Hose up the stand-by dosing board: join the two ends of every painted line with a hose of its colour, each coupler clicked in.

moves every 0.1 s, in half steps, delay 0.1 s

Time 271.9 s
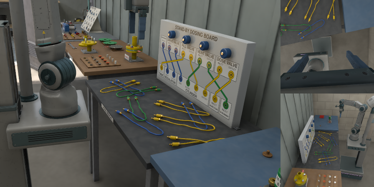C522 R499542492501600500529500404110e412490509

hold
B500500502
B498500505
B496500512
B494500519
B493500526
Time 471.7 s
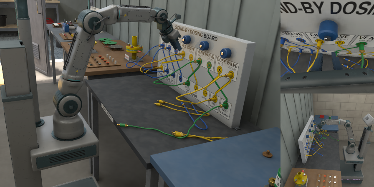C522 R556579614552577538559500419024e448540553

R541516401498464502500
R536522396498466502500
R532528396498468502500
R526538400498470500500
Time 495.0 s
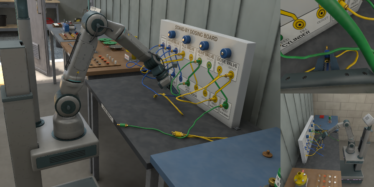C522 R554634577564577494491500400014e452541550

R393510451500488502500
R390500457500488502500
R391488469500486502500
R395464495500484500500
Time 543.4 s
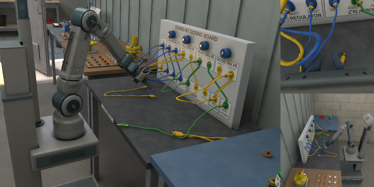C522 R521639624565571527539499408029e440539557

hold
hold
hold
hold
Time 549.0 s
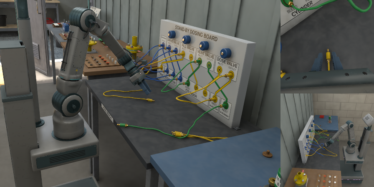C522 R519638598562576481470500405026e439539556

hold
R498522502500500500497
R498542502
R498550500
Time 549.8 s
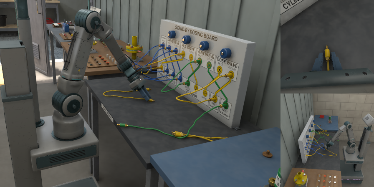C522 R519648598562576480469500405023e444541562

hold
R500500500
R500500500500500500477
hold
hold
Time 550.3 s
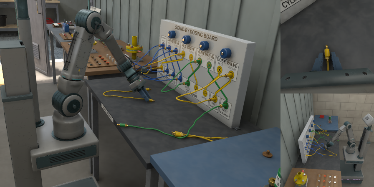C522 R519648598562576480469500405016e444541562

hold
R500478498
R501440496500498500500
R504414479500494500500
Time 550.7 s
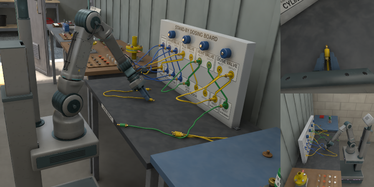C522 R519646598562576480469500405015e443541561

R509414451500488502500
R512434422500482502500
R516454401500476500500
R521470392500472500500
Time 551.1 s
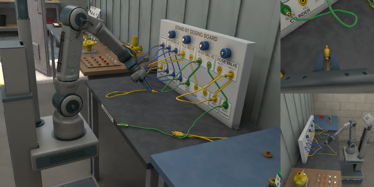C522 R521630587563577486478500402015e431536548

R524478390500470500500
R534480408500468502500
R546484439500466502500
R557488469500466500500
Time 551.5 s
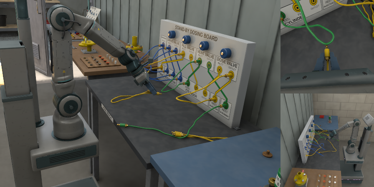C522 R528625566564577502502501400015e420535537

R563494500500468498500
R568496528498472498500
R574500549498472500500
R579502565500472500500
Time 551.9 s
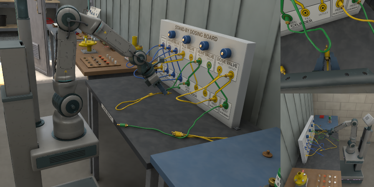C522 R541625569562577514522500402015e431536542

R585504576502472500500
R588506579502474500500
R588508571500480500500
R586506559500486498500
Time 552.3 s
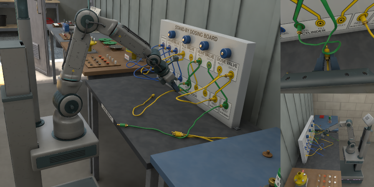C522 R557626582559577524537500407015e444539550

R574506547e566530539
R544504526e537518524
Re514508510
R500498500502500500500
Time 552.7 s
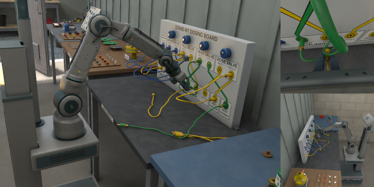C522 R569627589559577526541500409015e457544557

hold
hold
R465498474500506500500
R429496448500514500500
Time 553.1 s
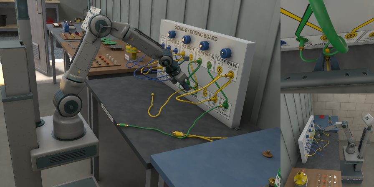C522 R569627589559577526541500409015e457544557

R408490432500520500500
R412492431498524500500
R422494433498526500500
R431492434500526500500
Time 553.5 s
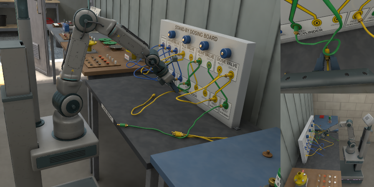C522 R550625575562576517526500403015e438538549

R441492436500528502500
R449492436498530502500
R454492437498530500500
R457490433498534500500
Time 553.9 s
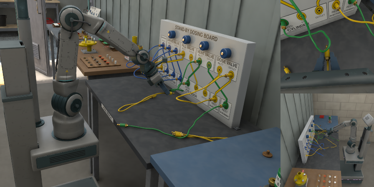C522 R539624563564577504507500400015e428536538

R458486426500538500500
R459486424500542500500
R460488428500540498500
R473492452498528500500
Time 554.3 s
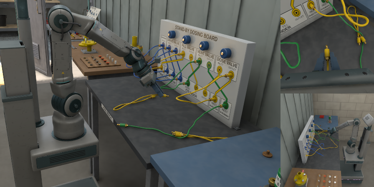C522 R530621548563577488480500402015e419536530

hold
R500500498
hold
hold
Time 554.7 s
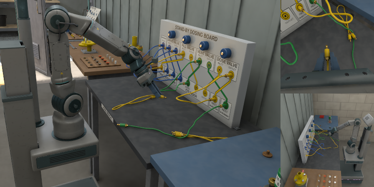C522 R529621545562577484475499403015e418536529

hold
hold
hold
hold
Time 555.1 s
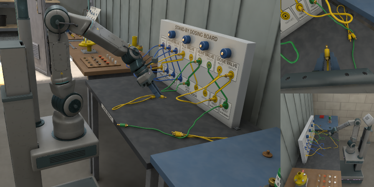C522 R529621545562577484475500403015e418536529

hold
hold
hold
hold
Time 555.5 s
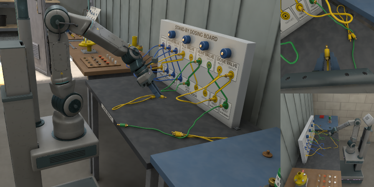C522 R529621545562577484475500403015e418536529

R527508505502484500500
R554514508502472500500
R565514508500468500500
R552510509500472500500
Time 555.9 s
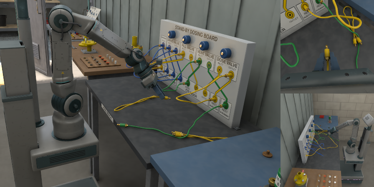C522 R535623546563577492487500401015e422536532

R544508508500476500500
R542508508500478500500
R539506511500480500500
R536504510500482498500
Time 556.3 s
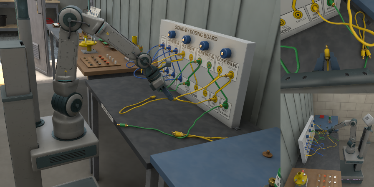C522 R544625548563577502503500400015e430536540

R536504510500482498500
R544508518500478500500
R563510533502472500500
R577510551502468500500
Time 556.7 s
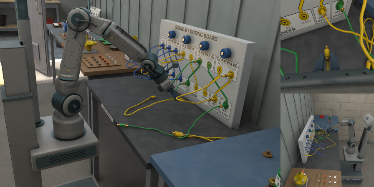C522 R553626551563577510516500401015e438537546

R574506568502470500500
R556502583500476500500
R534500593500482498500
R512498597500486498500
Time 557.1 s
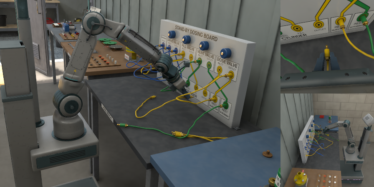C522 R567627567560577523536500407015e453542554

R492496597500490500500
R491498591500492500500e495506538
R509498582
R522498561
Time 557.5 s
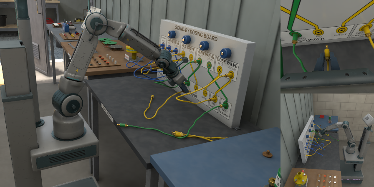C522 R566627583559577526541500409015e453543559

R516500532500498500500
hold
hold
hold
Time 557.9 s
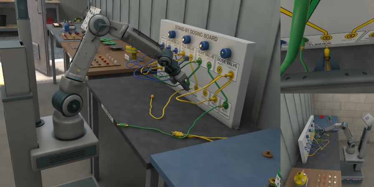C522 R569627589558577527542500409015e455545564

hold
hold
hold
hold
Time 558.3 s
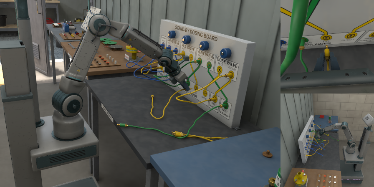C522 R569627589558577527542500409015e455545564

hold
hold
hold
R518500507502502498500
R533498514503502493500
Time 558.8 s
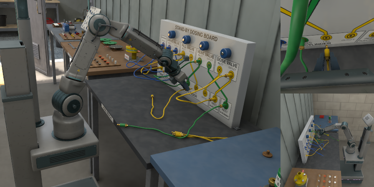C522 R569627589558577527542500409015e455545564

R538500517
R531498515501500496500
R529498513501500496500
R529500513503502495500
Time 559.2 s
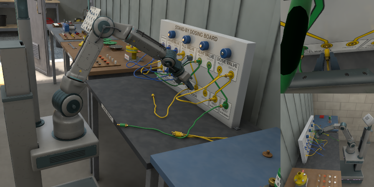C522 R576626592561574528541500409015e459548566

R535500516505502493500
R540500519504502491500
R538500517
R529500513
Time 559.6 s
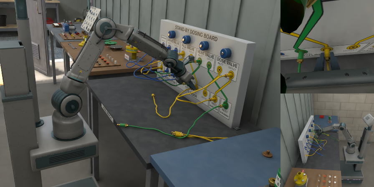C522 R578626593562573529541501409015e462549566

R513500506499500496500
R498500498498500500500
R498500498498500502500
R500500500
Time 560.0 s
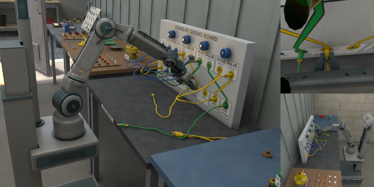C522 R578626593562574528541500409015e461549566

R502500502
hold
hold
R502502502500500500510
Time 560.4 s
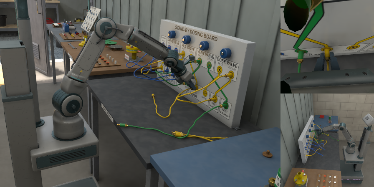C522 R578626593561574528541500409015e462549566

hold
hold
hold
hold
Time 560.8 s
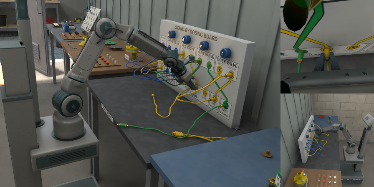C522 R578626593561574528541500409020e462549566

hold
R486486492
R463464478
R447454455
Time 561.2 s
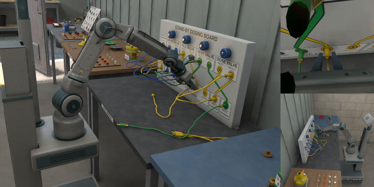C522 R577625593561574528542500409025e461549566

R446468431
R461496412500500502503
R475518401
R473532401498496502500
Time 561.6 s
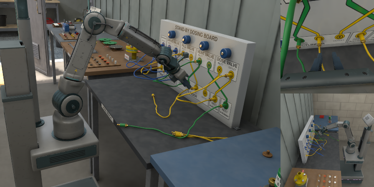C522 R567620578561574528542500409028e451542557

R456534406498488502500e484488458
R430526421500480500500
R411518439500476500500
R397512458500472500500
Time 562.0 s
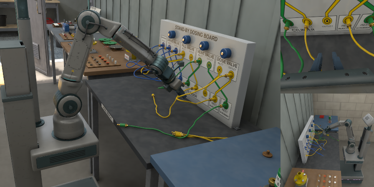C522 R557626561558574533550500413028e448540548

R389508470500468502500
R385504483500466502500
R385502493498464502500
R386502513498462502500
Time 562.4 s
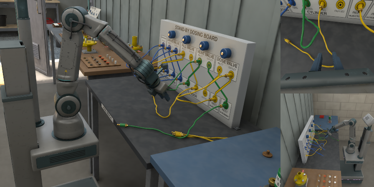C522 R535628556550574545567500426028e434536539

R392502532498462502500
R403500559500462502500
R420498582500462500500
R439498597498464500500
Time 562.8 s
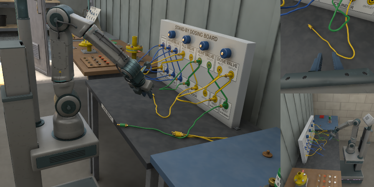C522 R514628564536575556584500445028e421535535

R459500607498466502500
R478504610500468502500
R498510608500470502500
R515514601500472500500
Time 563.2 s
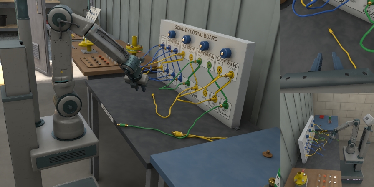C522 R507628585522575562594500466028e420535535

R532520594500474500500
R548526583500476500500
R558530571500478500500
R562530562502482500500
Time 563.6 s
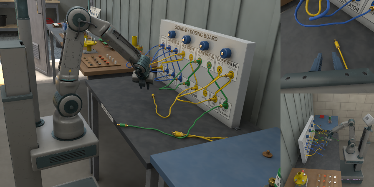C522 R514633603510576564599500483028e436537545

R567530553502484500500
R556526538500488500500
R530514519500494500500
R507502505
